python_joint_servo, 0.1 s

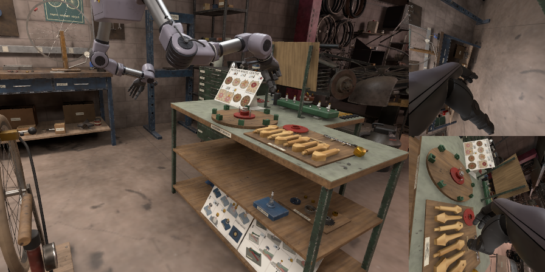R joints 5 41 100 49 -59 -48, 532 -467 1065, 31 -30 -90, 70 71 1, 34, tips 15 23 124, 23 72 125, 5 71 126, -11 40 66, -27 37 60. L joints -20 12 95 -24 -95 69, 188 445 877, -52 1 -85, -22 -97 13, 96, tips 15 12 123, 26 -105 124, 5 -106 125, -16 -106 122, -40 -102 103. Torso joints 642. Base. Camera -323 -1284 1232, 50 80 -33, 85 -52 4
right.servo_j([0.084, 0.716, 1.753, 0.859, -1.029, -0.838])
right.gripper.move(0.034)
right.move_thumb(0.015, 0.023, 0.124)
right.move_index(0.023, 0.072, 0.125)
right.move_middle(0.005, 0.071, 0.126)
right.move_ring(-0.011, 0.040, 0.066)
right.move_little(-0.027, 0.037, 0.060)
left.servo_j([-0.351, 0.212, 1.660, -0.419, -1.655, 1.212])
left.gripper.move(0.096)
left.move_thumb(0.015, 0.012, 0.123)
left.move_index(0.026, -0.105, 0.124)
left.move_middle(0.005, -0.106, 0.125)
left.move_ring(-0.016, -0.106, 0.122)
left.move_little(-0.040, -0.102, 0.103)
torso.move(0.642)
base.move(0.000, 0.000, 0.000)

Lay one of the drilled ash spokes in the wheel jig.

right.servo_j([0.138, 0.739, 1.672, 1.028, -1.034, -1.098])
right.move_thumb(0.015, 0.022, 0.124)
right.move_index(0.023, 0.071, 0.125)
right.move_middle(0.005, 0.071, 0.125)
right.move_ring(-0.011, 0.041, 0.066)
right.move_little(-0.027, 0.038, 0.060)
